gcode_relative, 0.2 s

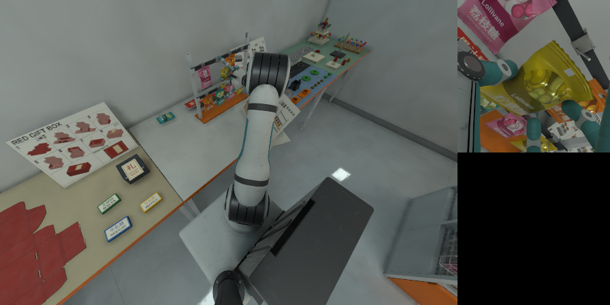R 656 -463 311, 97 1 -24, 1 -100 0, 67, tips 0 -41 146, 110 -36 132, 24 34 147, -25 34 146, -109 -36 133. Base. Camera -6 135 799, 42 -39 -82, -68 -73 0

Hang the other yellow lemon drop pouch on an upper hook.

G91 G1 X0.0 Y0.0 Z0.0 A0.0 B0.0 C0.0 S66.5
